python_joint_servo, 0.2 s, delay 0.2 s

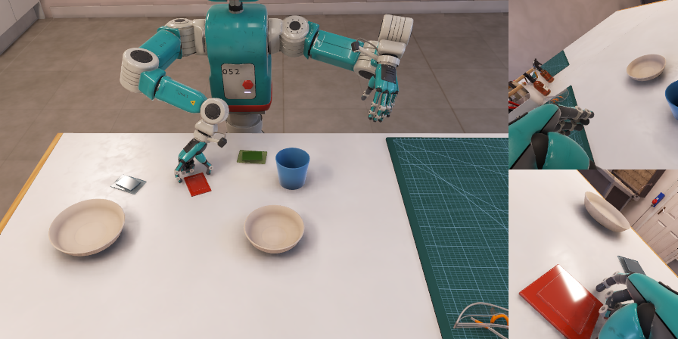R joints 105 23 -111 100 59 -93 152, 417 -84 806, 25 12 -96, 42 -91 -1, 39, tips 10 -3 76, 10 65 77, 4 29 49, -6 27 44, -14 26 39. L joints 69 66 -14 91 80 -96 24, 380 301 977, 3 -34 -94, -100 -9 0, 63, tips 10 8 81, 14 -69 82, 3 -70 83, -8 -70 80, -19 -69 68. Torso joints 238. Camera 1207 111 1501, -76 -5 -65, -4 100 -3
right.servo_j([1.831, 0.397, -1.933, 1.746, 1.037, -1.627, 2.645])
right.gripper.move(0.039)
right.move_thumb(0.010, -0.003, 0.076)
right.move_index(0.010, 0.065, 0.077)
right.move_middle(0.004, 0.029, 0.049)
right.move_ring(-0.006, 0.027, 0.044)
right.move_little(-0.014, 0.026, 0.039)
left.servo_j([1.198, 1.153, -0.243, 1.581, 1.397, -1.677, 0.422])
left.gripper.move(0.063)
left.move_thumb(0.010, 0.008, 0.081)
left.move_index(0.014, -0.069, 0.082)
left.move_middle(0.003, -0.070, 0.083)
left.move_ring(-0.008, -0.070, 0.080)
left.move_little(-0.019, -0.069, 0.068)
torso.move(0.238)

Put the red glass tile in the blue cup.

right.servo_j([1.814, 0.391, -1.940, 1.733, 1.023, -1.617, 2.648])
right.gripper.move(0.038)
right.move_thumb(0.010, -0.001, 0.075)
right.move_index(0.010, 0.062, 0.075)
right.move_ring(-0.007, 0.027, 0.044)
left.servo_j([1.201, 1.149, -0.246, 1.576, 1.393, -1.678, 0.421])
